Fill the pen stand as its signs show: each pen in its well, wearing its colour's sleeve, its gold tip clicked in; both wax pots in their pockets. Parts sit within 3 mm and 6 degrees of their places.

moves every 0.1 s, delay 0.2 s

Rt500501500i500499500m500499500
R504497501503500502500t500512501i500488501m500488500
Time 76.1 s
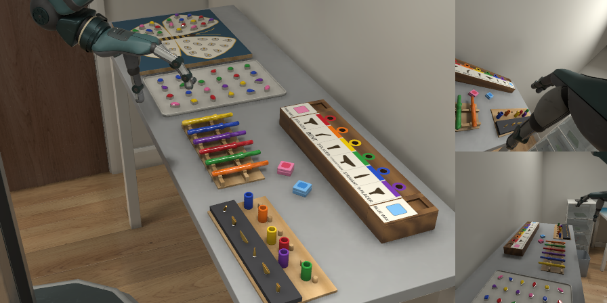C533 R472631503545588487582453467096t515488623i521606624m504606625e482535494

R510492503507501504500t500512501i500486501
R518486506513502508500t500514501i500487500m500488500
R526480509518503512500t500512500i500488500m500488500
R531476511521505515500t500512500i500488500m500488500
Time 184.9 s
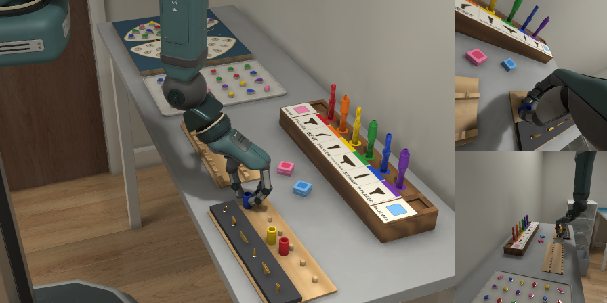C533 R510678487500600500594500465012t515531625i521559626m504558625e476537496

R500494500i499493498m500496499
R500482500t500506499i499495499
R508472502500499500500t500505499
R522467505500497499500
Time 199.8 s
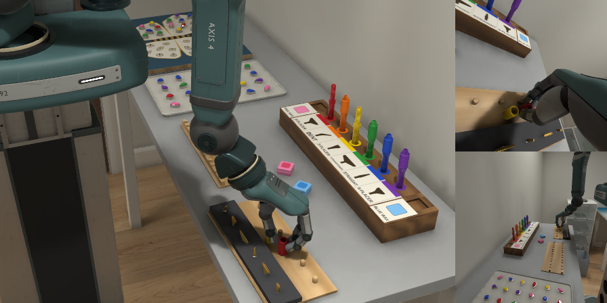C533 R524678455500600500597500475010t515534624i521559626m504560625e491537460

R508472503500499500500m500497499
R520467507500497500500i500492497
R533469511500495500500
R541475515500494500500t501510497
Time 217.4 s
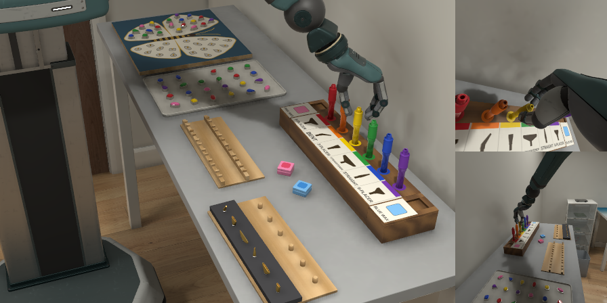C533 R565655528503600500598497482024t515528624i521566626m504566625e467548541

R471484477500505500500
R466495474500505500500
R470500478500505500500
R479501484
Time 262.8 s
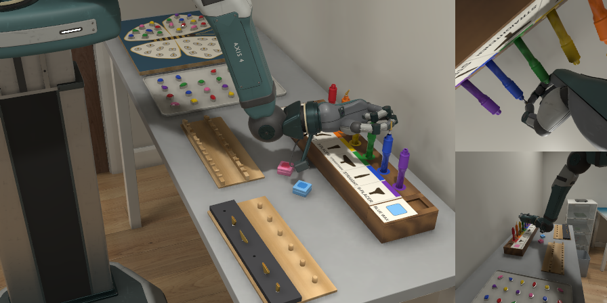C533 R576649502571479433568498573000t518538607i519552608m507545563e482576519

R500503500
R500502500
hold
hold
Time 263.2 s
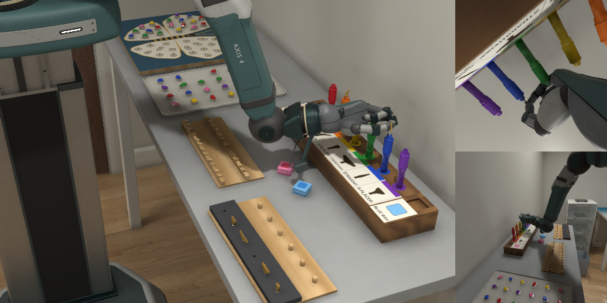C533 R576650502571479433568498573000t518538607i519552608m507545563e482577519

hold
hold
hold
R499500500504499503500
R498500501508499507500
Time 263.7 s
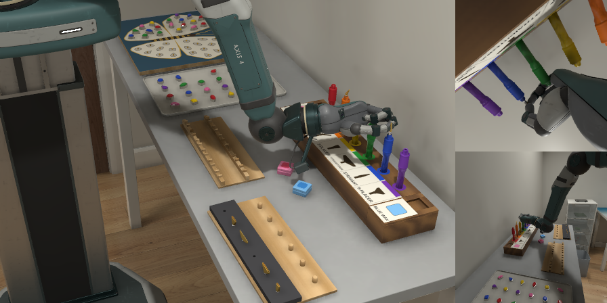C533 R576650502571479433568498573000t518538607i519552608m507545563e482577519

R498499501510499509500
R499499500510499510500t500505497i501495498
R500498500510500511500
R500498499509500510500t500504498i501497498
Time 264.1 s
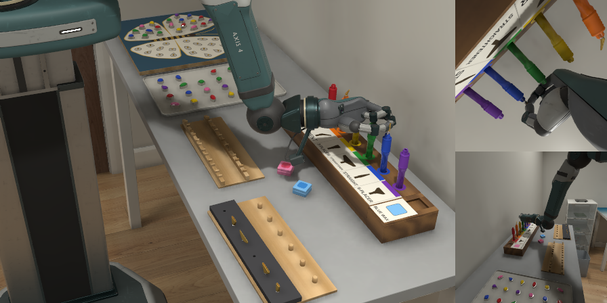C533 R576650502573493432568496574000t518538607i519552608m507545563e482571519

R500499499506500506500t500502498i500498498m500500502
R501500499m500499503
R501500499m500499504
R501499499500500500500
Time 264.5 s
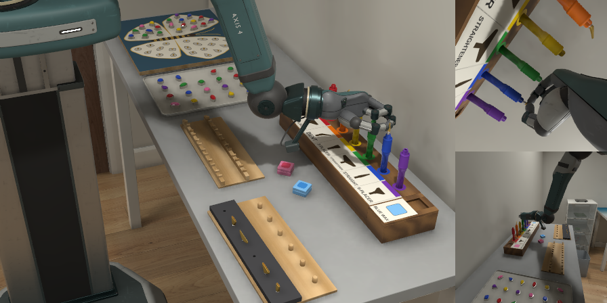C533 R576650502573509432568497573000t517538606i519552608m507545564e482562519

hold
R500500500
hold
hold
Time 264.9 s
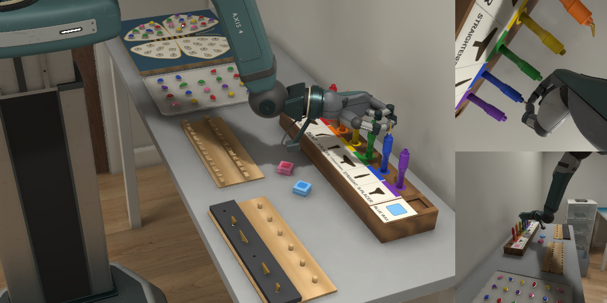C533 R576650501573509432568497573000t517538606i519552608m507544567e482562519

hold
R500501500t500503499
R500502500
R499503500
R499504500t501504498i501496498m500501499
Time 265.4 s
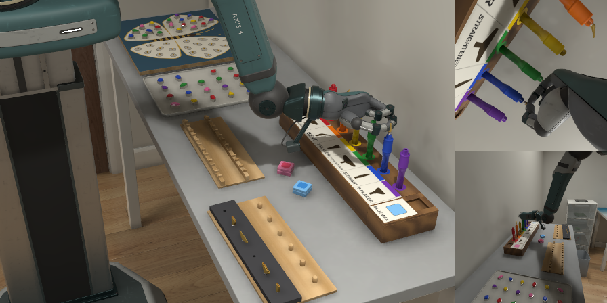C533 R576650502573509432568496573000t517538606i519553608m507544567e482562519

R500503500t501503499i500497499
R500503500i501496498
hold
R500502500t502504498m500500499
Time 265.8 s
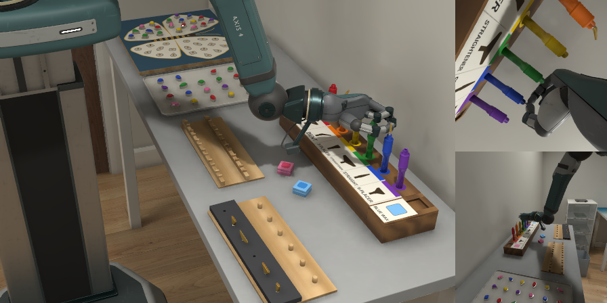C533 R576652502573509432568496573000t516538606i519553609m507544566e482563519

hold
Ri500497498
R499499500
R499498500t502505497i501496498m500500499
Ri501497498
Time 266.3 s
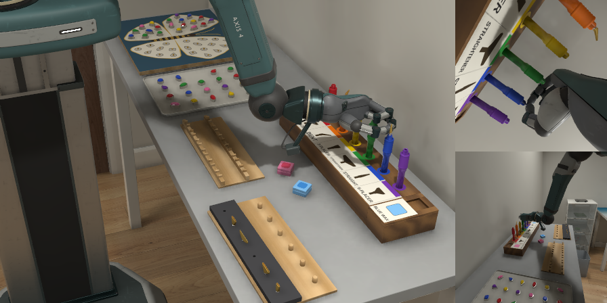C533 R576652502573509432568496573000t517538607i519552608m507545565e482564519

R501498499t500502499
Rt500503499i500497499
R500499500
Rt501504498i501496498m500500499
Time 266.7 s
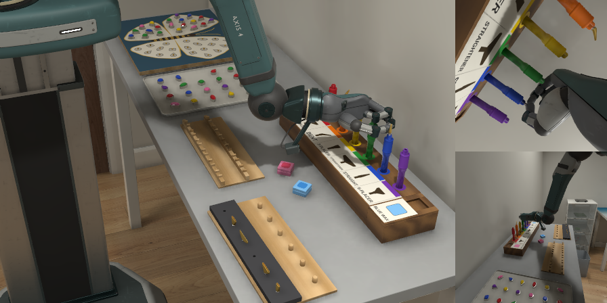C533 R576652502573509432568497573000t518540605i520551607m507545565e482563519

R499498500
R498491502t501502499i500500499m500500502
R496484503501500501500t500497500i499506500m500500506
R497483503509500505500t500493501i498510501
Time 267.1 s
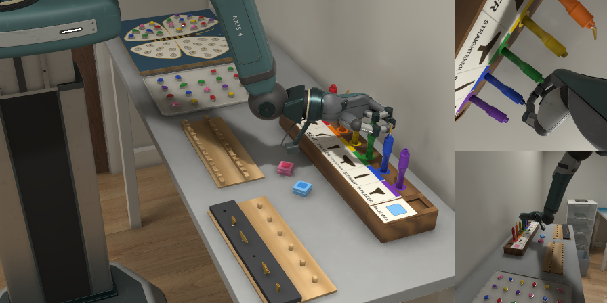C533 R576651502573509432568497573000t518540606i520550607m507545564e482563519

R499487500517502509500t500493502i499509501m499500506
R501491498522504511500t500495501i499506501m499500505
R501494498524505513500t500498500m500499504
R502495499524507513500i499501500m500500502
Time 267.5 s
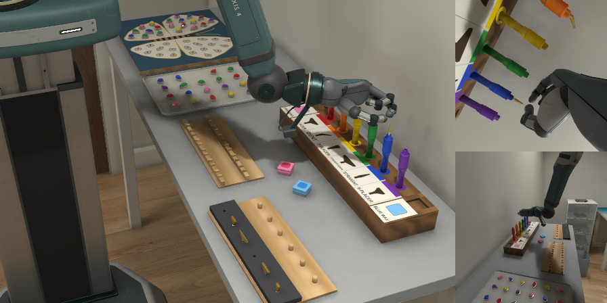C533 R575646502571525434570491571004t518533607i519560608m506544571e479550519

R502495498524508513500m500500501
R503496498524509513500
R503497498523510513500
R503497498522512513500
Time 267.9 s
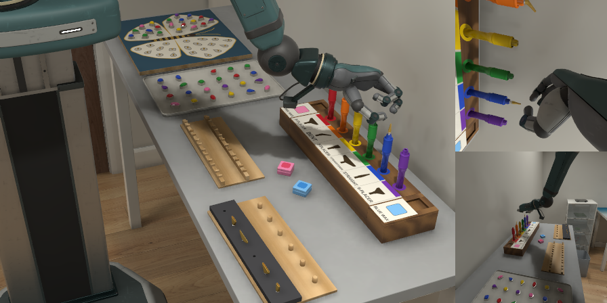C533 R575645502559555441578483561006t518532607i518562608m506544574e477543519

R503497497522513513500
R502498497521514512500
R502499498518513511500
R502499498514511509500
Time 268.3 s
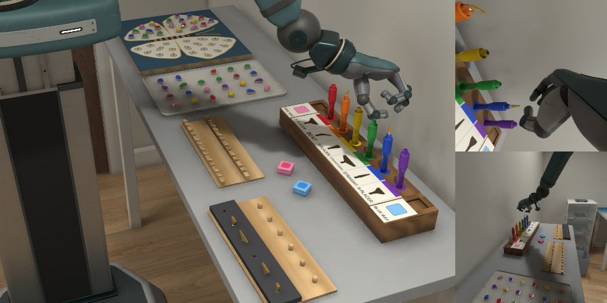C533 R576645502537581455589482541006t518532607i518562608m506544574e475538518

R502499499510508507500
R501500499505504504500
R500500500
hold
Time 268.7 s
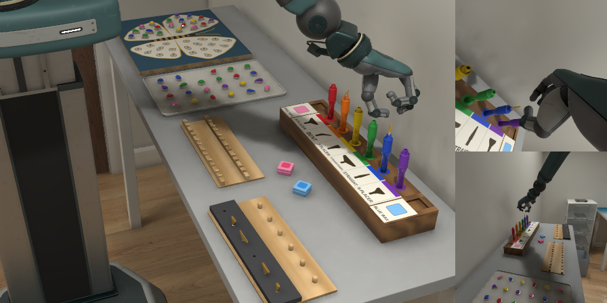C533 R576645501518594470597489522006t518532607i518562608m506544574e475538516

hold
R500509500
R499517500
R499520501
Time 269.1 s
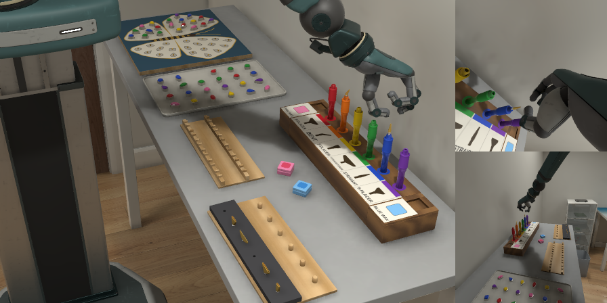C533 R576645501517594470597489522006t518532607i518562608m506544574e475538516

R500516501
R500509500
hold
hold
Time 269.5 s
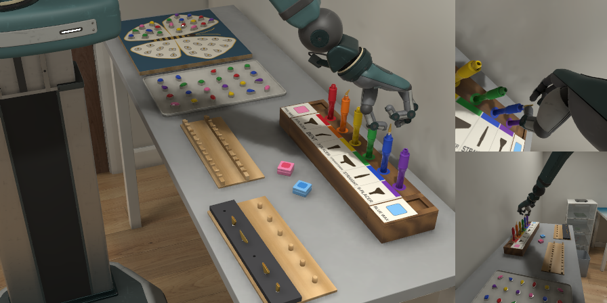C533 R576653502517594470597489522006t518532607i518562608m506544574e477543516

hold
Rt500505500i501494500
hold
R499500500i501494500
Ri501494500
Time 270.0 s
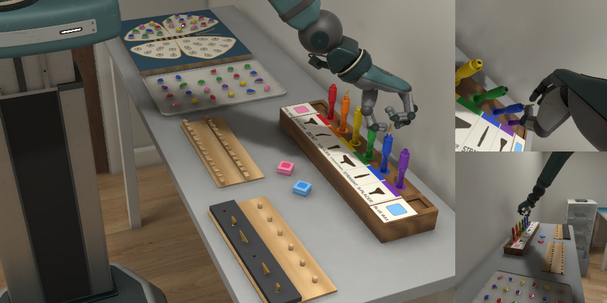C533 R576653501517594470597489522000t518536607i519558608m506544574e477544516

Ri501494499
R500500500t500497499i500499499
Rt500500498i500497498m500500499
Rt501504497i501495497m500500497
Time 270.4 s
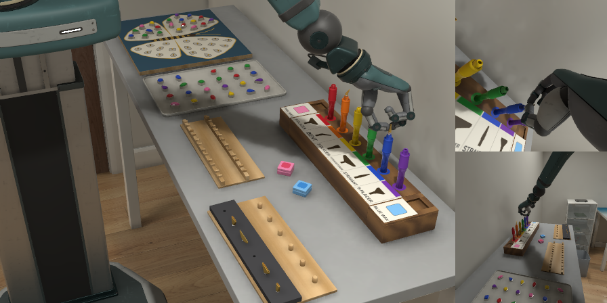C533 R576653501517594470597489522000t518537607i519553608m506544574e477544516

Rt501505498
Rm500500497
Rt500505498m500500497
Ri500495497m500500497
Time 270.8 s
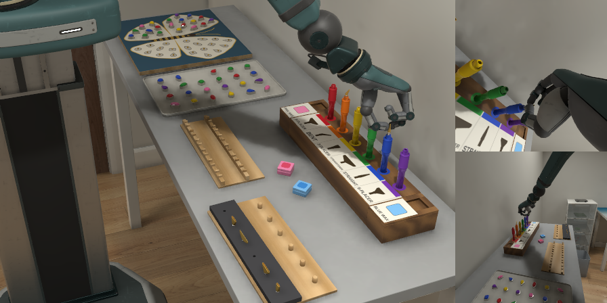C533 R576653501517594470597489522000t518536606i520552607m506544571e477544516

Rm500500497
hold
Rm500500497
hold
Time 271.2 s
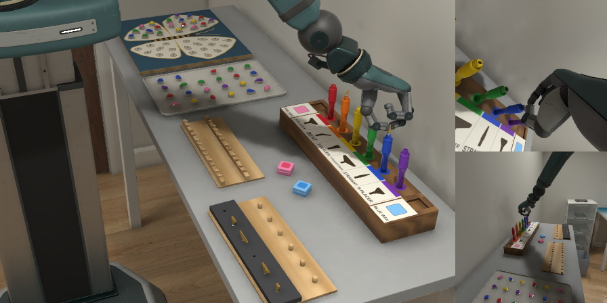C533 R576653501517594470597489522000t517536606i519552608m506544568e477544516

Rm500500497
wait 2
R500502500t501506498m500501498
R500503500
R500505500
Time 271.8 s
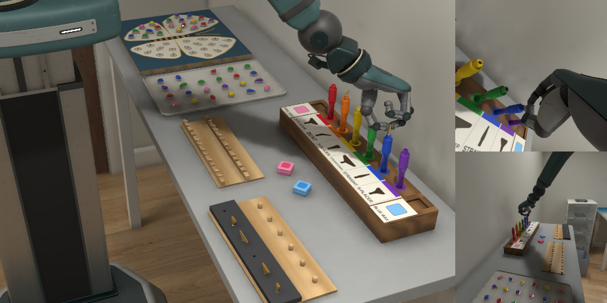C533 R576653502517594470597489522000t517536606i519552608m506544564e477544516

R500505500
R500504500
hold
R499503500
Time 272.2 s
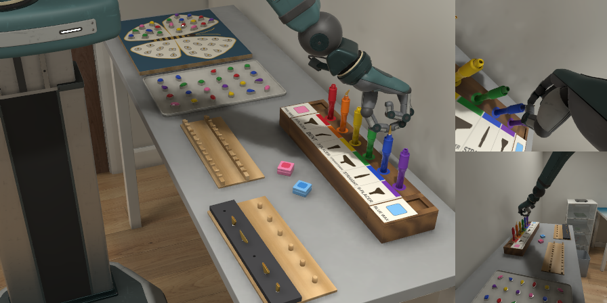C533 R576654502518594470597489522000t517537606i519552608m506545562e477545516

hold
R500502500
R500500500
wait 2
Rt501503499i501497499
R500500500t500500499i500499500
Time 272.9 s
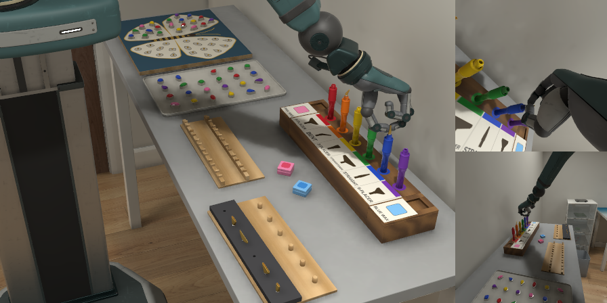C533 R576654502517594470597489522000t517537606i519552608m506545562e477544516

Rt500498500i500502500
Rt500495501i499505500
Rt500493502i499510500m500500502
Rt500497500i499508500m500499506
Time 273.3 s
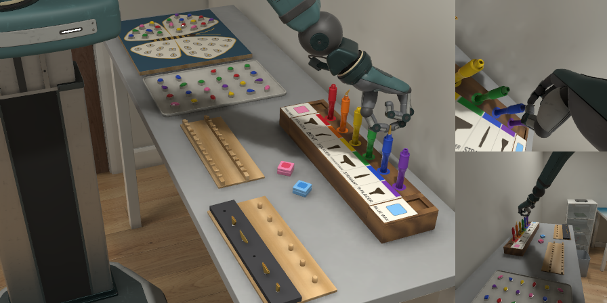C533 R576654502517594470597489522000t517536606i519553608m506545562e477544516

Rt500500499
Rm500500506
R498493499m500500506
R494483498500501499500m500500505
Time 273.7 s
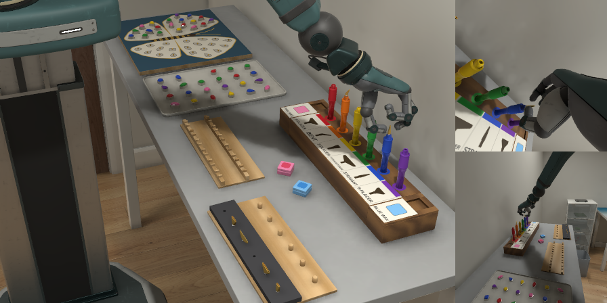C533 R576654502517594470597489522006t517532606i518562608m506544568e477544516

R482479493500502499500m500499503
R465484486500503500500m500500502
R458490482500504501500
R463494484500504501500
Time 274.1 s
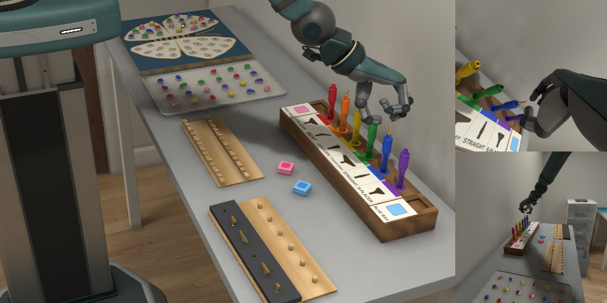C533 R571648500518594470597488520006t517532606i518562608m506543573e475538516

R476496490500503500500
R489498495
hold
hold
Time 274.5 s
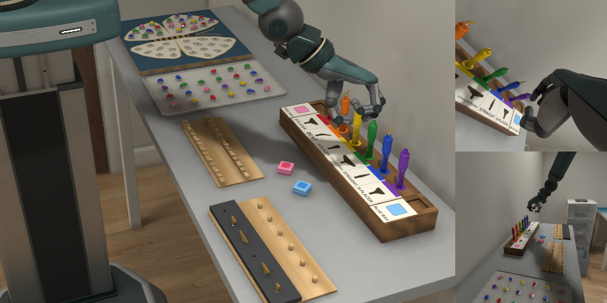C533 R558645494516594469598488516006t517532606i518562608m506544574e469528513

hold
Rt501499502i500501502
Rt501494508i498510511
Rt501479517i497526517
Rt501465516i498535513
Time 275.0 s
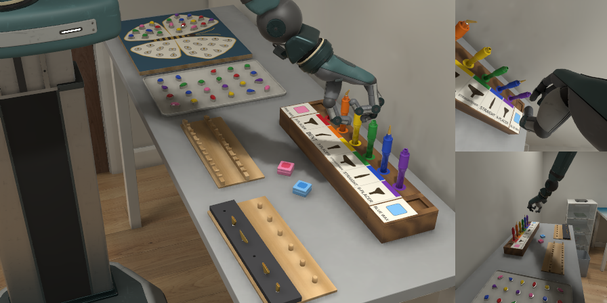C533 R558645494516594469598488516007t518531607i518563610m506544574e469528513

Rt499467509i499529504
Rt498478501i501514499
Rt497489498i501506498
Ri500503499
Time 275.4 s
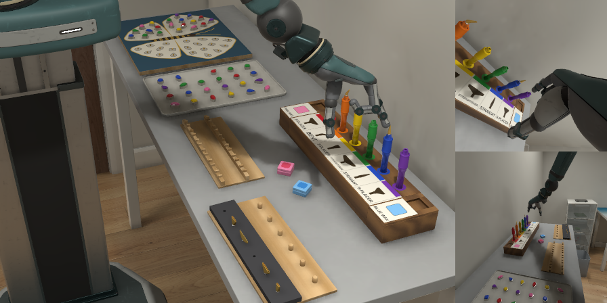C533 R558645494516594469598488516063t518495625i515602625m506544574e469528513

hold
hold
hold
hold
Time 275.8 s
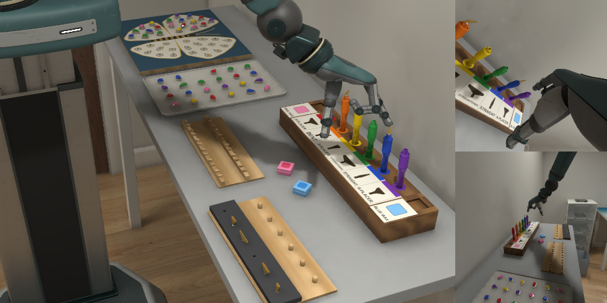C533 R558645494516594469598488516072t516488623i515605624m506544574e469528513

R491504496t500516501i500488501
R480510492499501501500
R468515487498501501500t500514500i500486500
R460518484497502501500t499512500i500487500
R456520482497502501500t499514500i500486500
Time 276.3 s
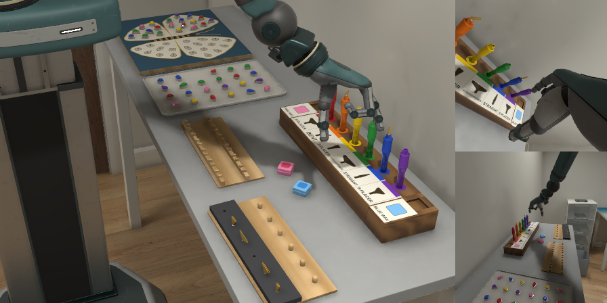C533 R553648492515594468598489515052t516502624i515593625m506544574e468527511

R456521481497503501500t500514500i500487500
R456522481497503501500t500511500i500488500
R456521481497503501500t500509500i500488500
R455521481497504502500t500508500i500489500
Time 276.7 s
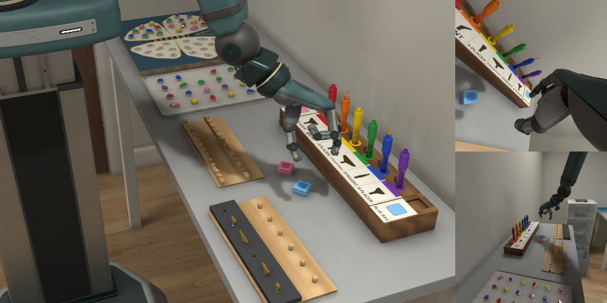C533 R537655486514592464599490513031t515516624i515579625m506544574e467527507

R455521481497504502500t500509500i500490500
R456521481497504502500t500505500i500495500
R458519482497505501500t500504500i500497500
R466516485498504501500t500500499
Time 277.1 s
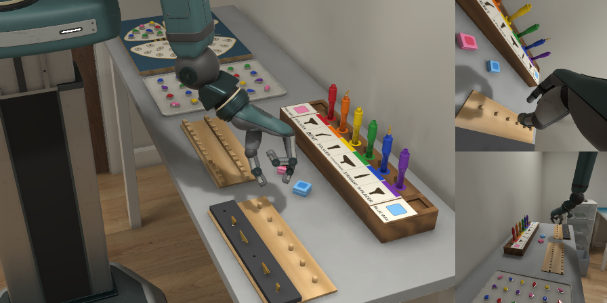C533 R519664478510591460599493508013t515526624i515565625m506544574e466530500

R475511489498503501500t501504499i501495499m500500499
R486506493t500503500i500499500m500499500
R495502497t500503499i500497499
Rt501506499i501494499m500500497
